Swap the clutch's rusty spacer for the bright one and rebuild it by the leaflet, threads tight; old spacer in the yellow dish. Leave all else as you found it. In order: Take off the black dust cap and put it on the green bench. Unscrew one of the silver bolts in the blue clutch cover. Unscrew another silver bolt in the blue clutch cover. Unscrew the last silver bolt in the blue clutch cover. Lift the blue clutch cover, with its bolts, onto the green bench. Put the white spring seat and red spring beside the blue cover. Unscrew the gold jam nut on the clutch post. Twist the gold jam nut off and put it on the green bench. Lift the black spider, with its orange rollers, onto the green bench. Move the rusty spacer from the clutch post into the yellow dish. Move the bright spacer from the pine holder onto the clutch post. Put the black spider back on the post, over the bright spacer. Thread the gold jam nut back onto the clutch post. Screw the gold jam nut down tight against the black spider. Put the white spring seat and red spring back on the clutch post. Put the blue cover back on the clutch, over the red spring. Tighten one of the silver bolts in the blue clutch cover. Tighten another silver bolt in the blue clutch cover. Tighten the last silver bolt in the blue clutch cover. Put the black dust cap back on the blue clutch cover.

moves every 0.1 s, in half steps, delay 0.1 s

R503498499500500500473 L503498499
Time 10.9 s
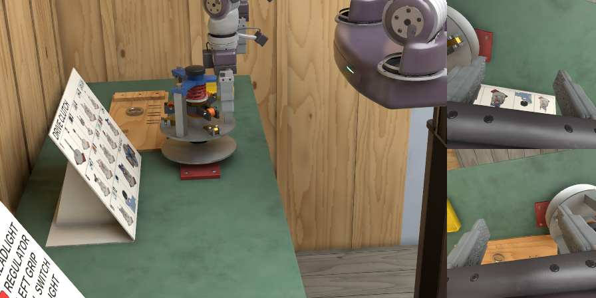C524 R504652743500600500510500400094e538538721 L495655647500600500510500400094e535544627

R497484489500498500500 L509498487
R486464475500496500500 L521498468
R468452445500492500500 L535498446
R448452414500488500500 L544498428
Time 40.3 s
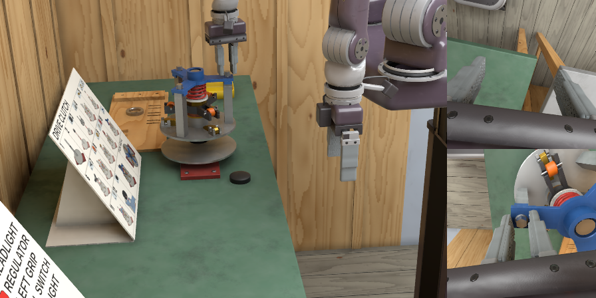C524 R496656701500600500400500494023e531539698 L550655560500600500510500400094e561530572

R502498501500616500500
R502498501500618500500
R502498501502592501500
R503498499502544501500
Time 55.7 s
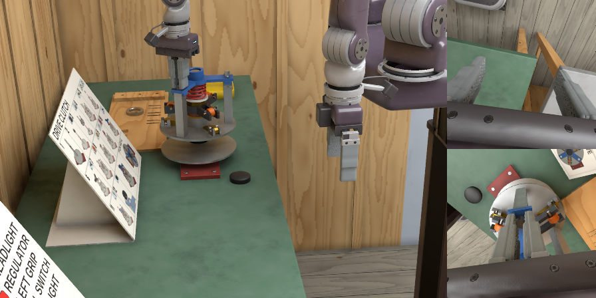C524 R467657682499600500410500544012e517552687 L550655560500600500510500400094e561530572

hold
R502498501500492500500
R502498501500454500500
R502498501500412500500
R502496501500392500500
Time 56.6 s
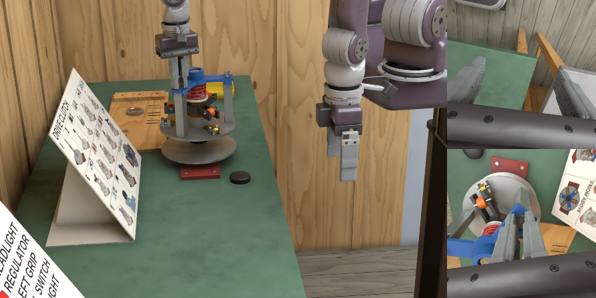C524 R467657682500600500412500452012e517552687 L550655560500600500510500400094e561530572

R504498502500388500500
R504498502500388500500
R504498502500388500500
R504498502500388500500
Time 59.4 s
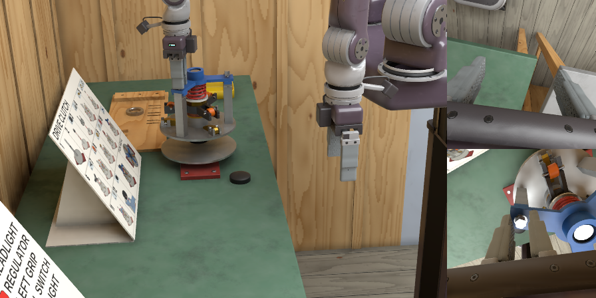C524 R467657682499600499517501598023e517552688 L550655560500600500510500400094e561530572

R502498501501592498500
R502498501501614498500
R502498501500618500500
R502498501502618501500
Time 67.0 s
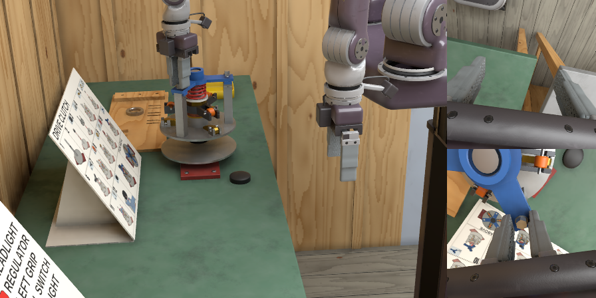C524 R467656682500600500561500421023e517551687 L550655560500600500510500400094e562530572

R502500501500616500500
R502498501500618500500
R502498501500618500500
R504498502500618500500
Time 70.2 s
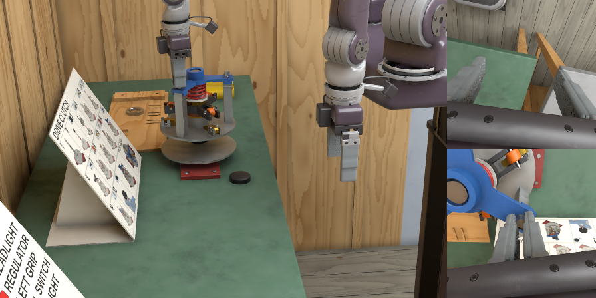C524 R467656682500600500537500407012e517551687 L550655560500600500510500400094e562530572

R503498504500382500500
R503498504500382500500
R503498504500382500500
R503498504498382499500
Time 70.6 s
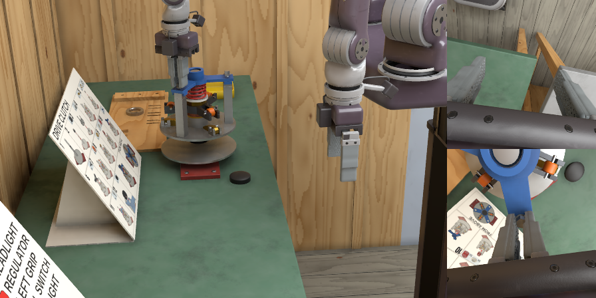C524 R467656681500600500598500479012e517551687 L550655560500600500510500400094e562530572

R503498504498382499500
R503498504499382502500
R503498504499384502500
R503498504499382502500
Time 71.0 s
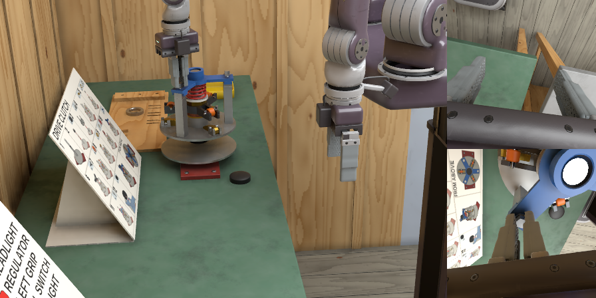C524 R467656682500600500579500561012e517551687 L550655560500600500510500400094e562530572

R503498504499382502500
R501498503500390500500
R501498503500430500500
R501498503499474502500
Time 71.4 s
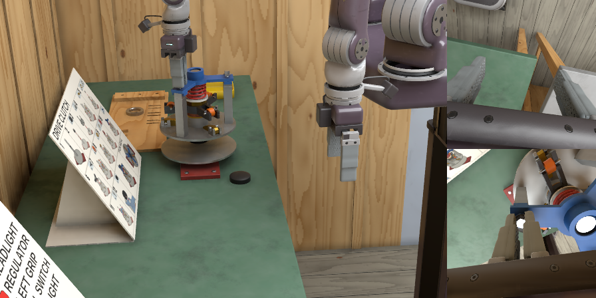C524 R467656682500600500521500598012e517551687 L550655560500600500510500400094e562530572

hold
hold
R501498503500500500511
hold
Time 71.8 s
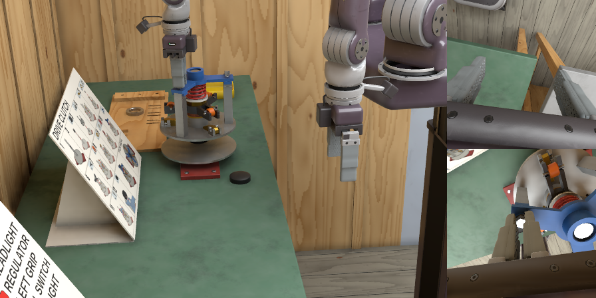C524 R467656682500600500517500599013e517551687 L550655560500600500510500400094e562530572

hold
hold
R502500501500508500500
R502500501500550500500
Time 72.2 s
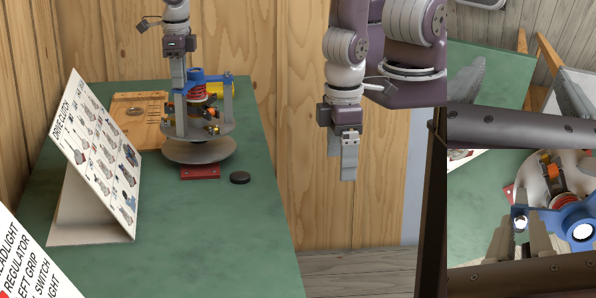C524 R467656682500600500517500599023e517551687 L550655560500600500510500400094e562530572

R502498501500592500500
R504498502500614500500
R504498502502618501500
R502498501501618498500
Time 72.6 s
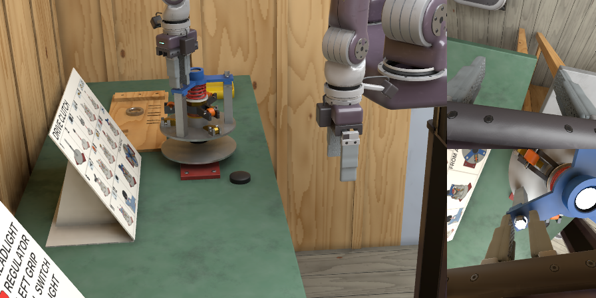C524 R467656682500600499575501567023e517551688 L550655560500600500510500400094e562530572

R503498499500618500500
R502498501500618500500
R502498501500618500500
R502498501501616498500
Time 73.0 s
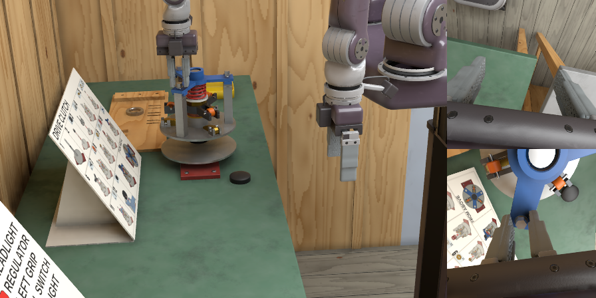C524 R467656682499600500599501486023e518551687 L550655560500600500510500400094e562530572

R502498501501618498500
R502498501500618500500
R502498501500618500500
R502498501500618500500
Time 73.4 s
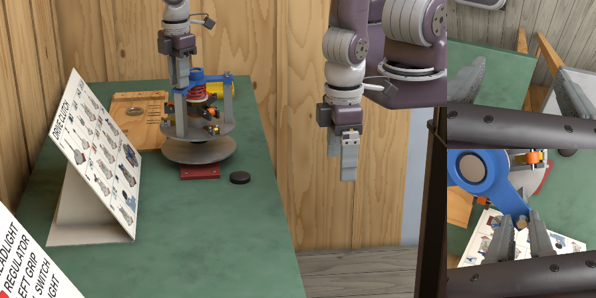C524 R467656682500600500543500410023e517551687 L550655560500600500510500400094e562530572

R502498501500618500500
R502500501500616500500
R502500501500616500500
R502498501500618500500
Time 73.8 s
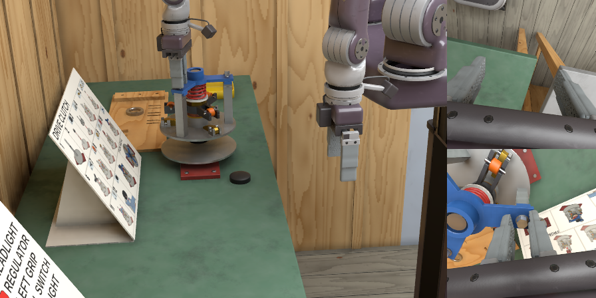C524 R467656682500600500459500409023e517551687 L550655560500600500510500400094e562530572

R502498501500618500500
R502498501500618500500
R504498502500616500500
R502498501500618500500
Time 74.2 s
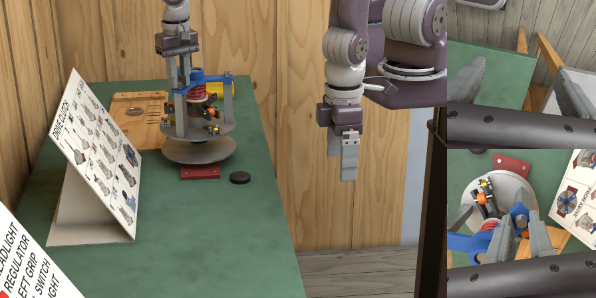C524 R467656682500600500404500473023e517551687 L550655560500600500510500400094e562530572

R502498501500618500500
R502498501500618500500
R502498501502610501500
R502498501502568501500
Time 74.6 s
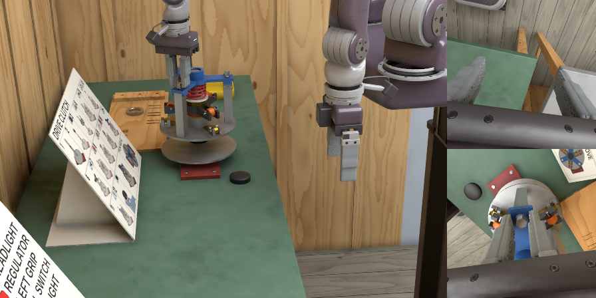C524 R467656682500600499412500547023e517551688 L550655560500600500510500400094e562530572

R502498501500524500477
hold
hold
hold
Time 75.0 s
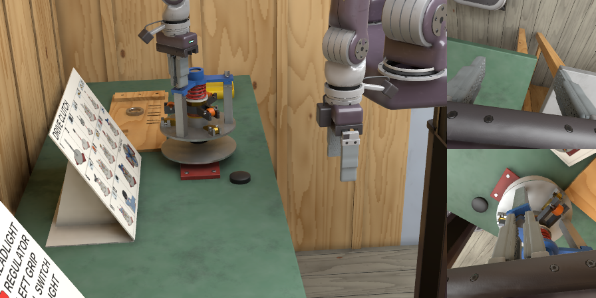C524 R467656682500600500423500564012e517551687 L550655560500600500510500400094e562530572

R502498501500492500500
R502498501500452500500
R502498501499408502500
R502498501499388502500
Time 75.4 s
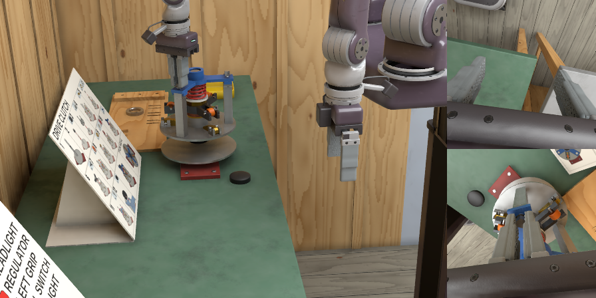C524 R467656682500600500410500543012e517551687 L550655560500600500510500400094e562530572

R502498501500384500500
R504498502500382500500
R504498502500382500500
R504498502500382500500
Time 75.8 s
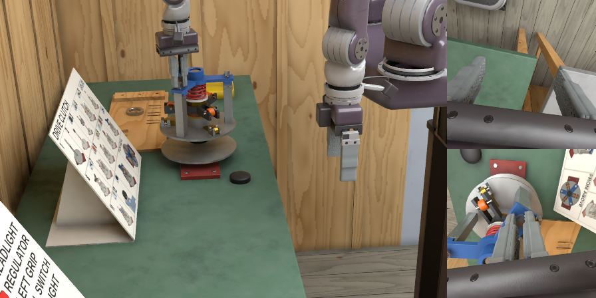C524 R467656682499600500408499460012e518551687 L550655560500600500510500400094e562530572

R504498502500382500500
R504498502500384500500
R504498502500382500500
R504498502500382500500
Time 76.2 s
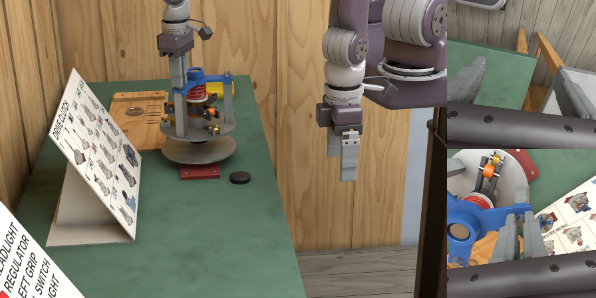C524 R467656682499600500482500402012e518551687 L550655560500600500510500400094e562530572

R504498502500382500500
R504498502500382500500
R505498503500382500500
R504498505500382500500
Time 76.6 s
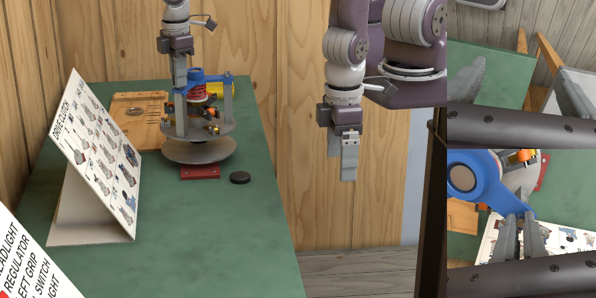C524 R467656682499600500556500417012e518551687 L550655560500600500510500400094e562530572

R503498504500382500500
R503498504500382500500
R503498504500384500500
R503498504500382500500
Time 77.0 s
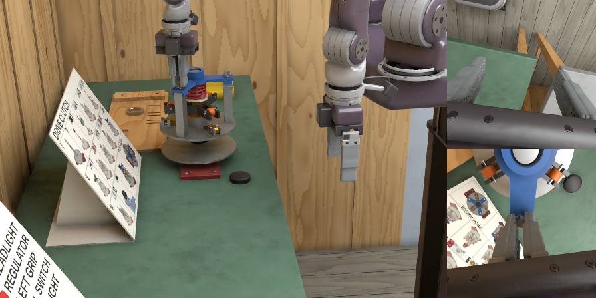C524 R467656682500600500599500489012e518551687 L550655560500600500510500400094e562530572

R503498504500382500500
R503498504500382500500
R503498504500382500500
R501498503499382502500
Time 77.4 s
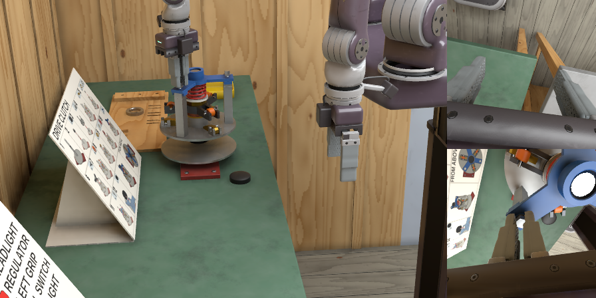C524 R467656682500600500572500569012e518551687 L550655560500600500510500400094e562530572

R501498503499390502500
R501498503500430500500
R501498503500474500500
hold
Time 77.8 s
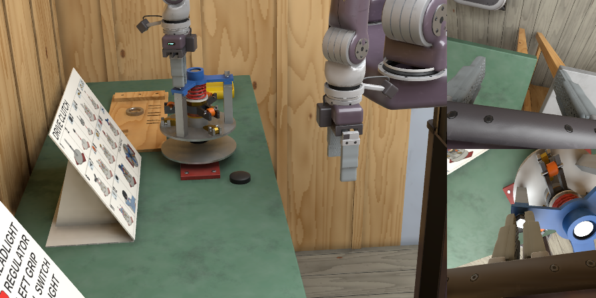C524 R467656682500600500517500598012e518551687 L550655560500600500510500400094e562530572

hold
R501498503500500500511
hold
hold
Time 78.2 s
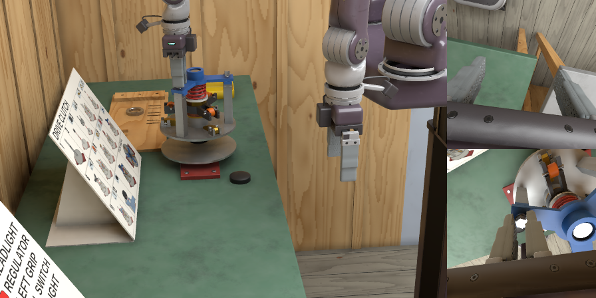C524 R467656682500600500516500599023e518551687 L550655560500600500510500400094e562530572

hold
R504500500500508500500
R503500499500550500500
R502498501500592500500
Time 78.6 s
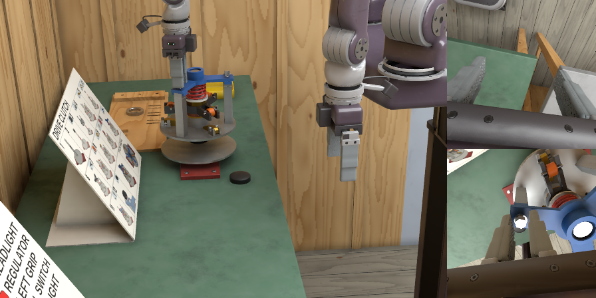C524 R467656682500600500523500597023e518551687 L550655560500600500510500400094e562530572

R502498501500612500500
R502498501500618500500
R502498501500620500500
R502498501500618500500
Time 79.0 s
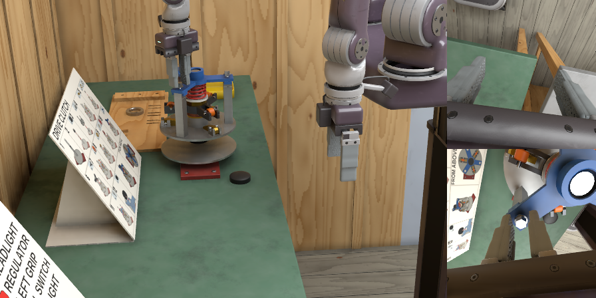C524 R467656682500600499592501539023e518551687 L550655560500600500510500400094e562530572

R504498502500618500500
R504498502501616498500
R502498501501618498500
R502500501500618500500
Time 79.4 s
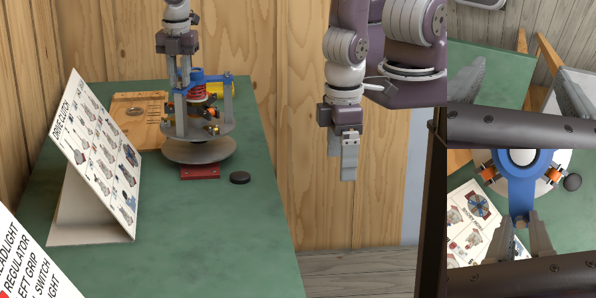C524 R467656682500600500594500465023e518551688 L550655560500600500510500400094e562530572

R502500501500616500500
R502498501500618500500
R502498501501618498500
R502498501501618498500
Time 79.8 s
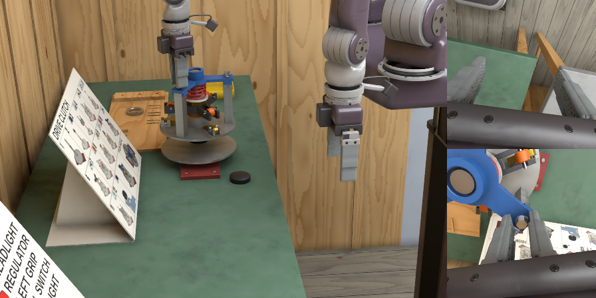C524 R467656682499600500533500406023e518551687 L550655560500600500510500400094e562530572

R502498501500618500500
R502498501500618500500
R502498501500616500500
R502498501500618500500
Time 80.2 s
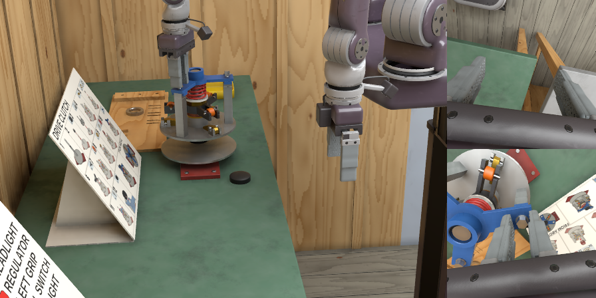C524 R467656682500600500449500414023e518551687 L550655560500600500510500400094e562530572

R502498501500618500500
R502498501500618500500
R502498501500618500500
R504498502502618501500
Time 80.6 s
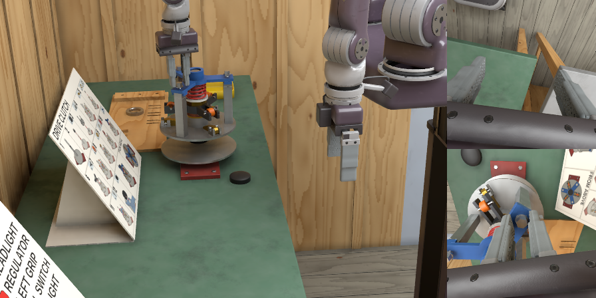C524 R467656682500600500401500484023e518551687 L550655560500600500510500400094e562530572

R504498502502618501500
R502500501500610500500
R502500501500568500500
R502498501500524500477
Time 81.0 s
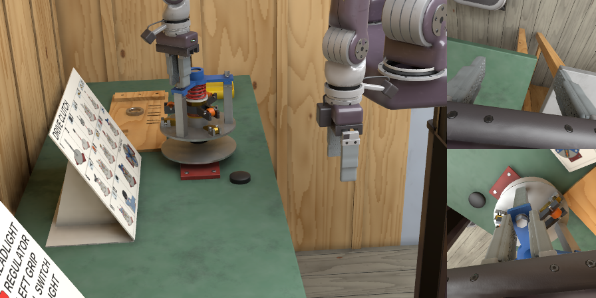C524 R467656682500600500420500561023e518551687 L550655560500600500510500400094e562530572

hold
hold
R502498501
R502498501500492500500
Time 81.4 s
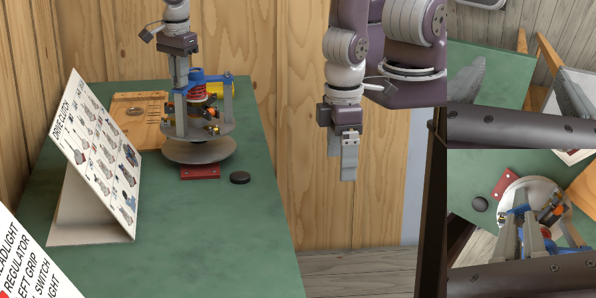C524 R467656682500600500423500564012e518551687 L550655560500600500510500400094e562530572

R502498501499452502500
R502498501499408502500
R502498501500388500500
R502498501500384500500
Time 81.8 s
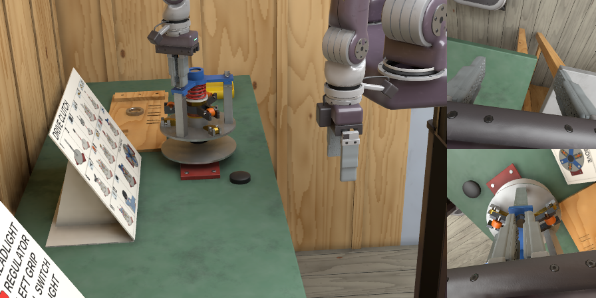C524 R467656682500600500403500524012e518551687 L550655560500600500510500400094e562530572

R502498501500382500500
R504498500500382500500
R504498500500382500500
R504498502500384500500
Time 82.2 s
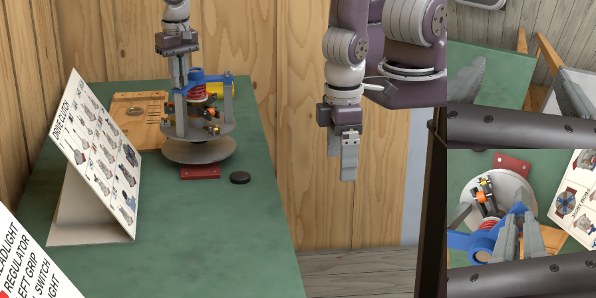C524 R467656682499600500426500433012e518551687 L550655560500600500510500400094e562530572

R504498502498384499500
R504498502498382499500
R504498502500384500500
R503498504500382500500
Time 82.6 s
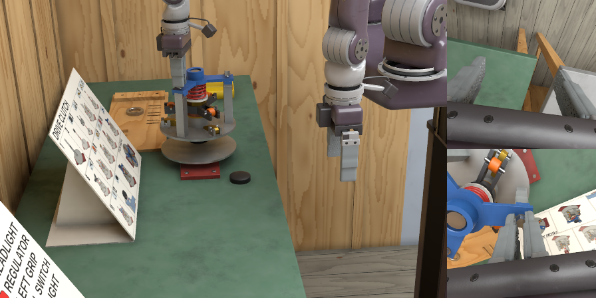C524 R467656682500600500492499400012e518551687 L550655560500600500510500400094e562530572

R503498504500382500500
R503498504500384500500
R503498504500384500500
R503498504499384502500
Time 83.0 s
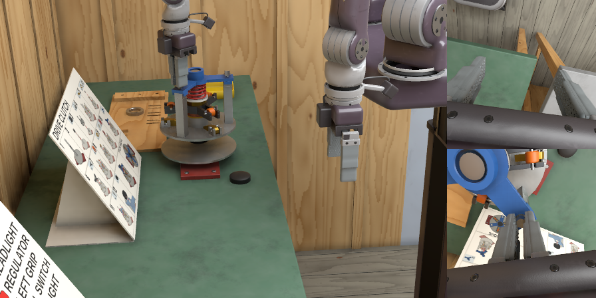C524 R467656681500600500578500438012e518551687 L550655560500600500510500400094e562530572

R502498505499382502500
R502498505500384500500
R502498505500382500500
R503498504500384500500
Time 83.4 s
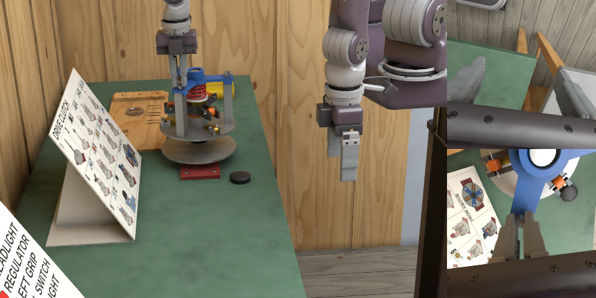C524 R467656682500600499598500520012e518551687 L550655560500600500510500400094e562530572

R503496504500392500500
R503494504499400502500
R501494503499406502500
R501494503500414500500
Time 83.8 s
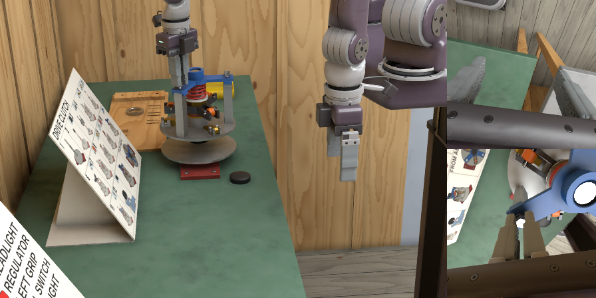C524 R467655682500600499564501577012e518551687 L550655560500600500510500400094e562530572

R501496503500446500500
R501498503500480500500
hold
hold
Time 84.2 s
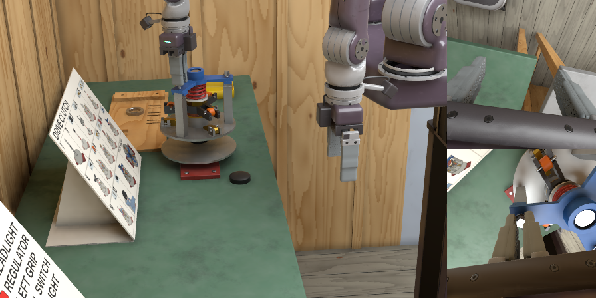C524 R467655682500600499536500593012e518551688 L550655560500600500510500400094e562530572

R502502501
R502504501
hold
hold
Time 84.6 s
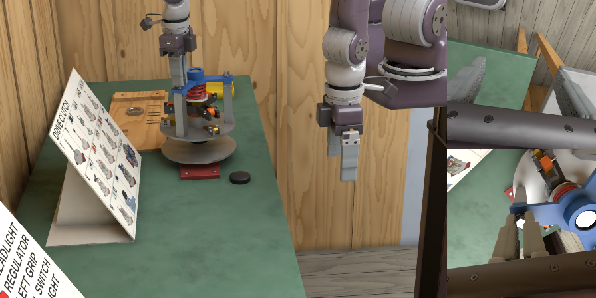C524 R467656682500600500536500593012e518551687 L550655560500600500510500400094e562530572

hold
R504498502499500502515
hold
hold
hold
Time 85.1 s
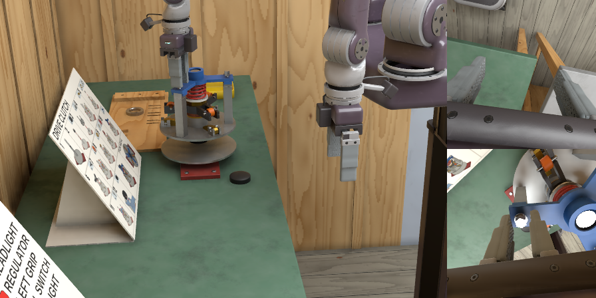C524 R467655682500600499536501593027e518551688 L550655560500600500510500400094e562530572

R501490503500508500500
R501476503500524500500
R501468507500552500500
R502472514501584498503
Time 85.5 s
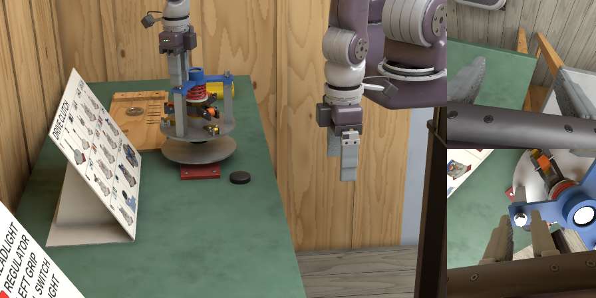C524 R467653682499600499543501590027e519550688 L550655560500600500510500400094e562530572

R501482521501602498500
R500488527500610500500
R499490529500612500500
R500490527501610498500
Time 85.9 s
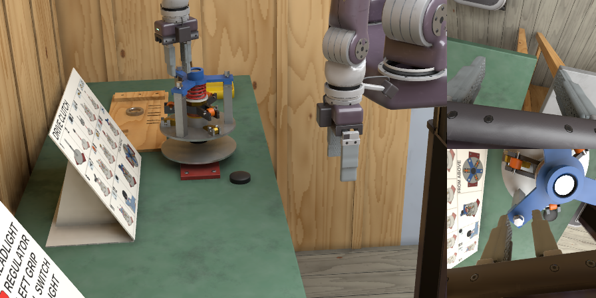C524 R467649687499600499595501531030e520547691 L550655560500600500510500400094e562530572

R500492527501608498500
R500494527500610500500
R501496528500610500500
R500496530501610498500
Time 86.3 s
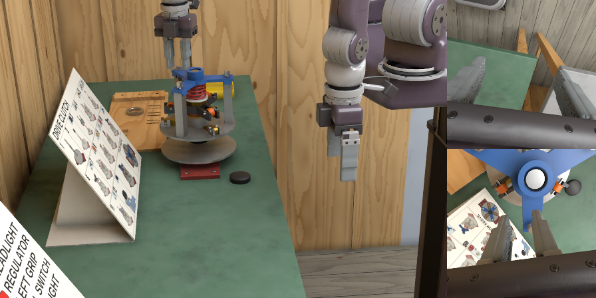C524 R466648692499600499588500452030e520547694 L550655560500600500510500400094e562530572

R499496529501610498500
R499498529500610500500
R501498528500610500500
R501498528501610498500
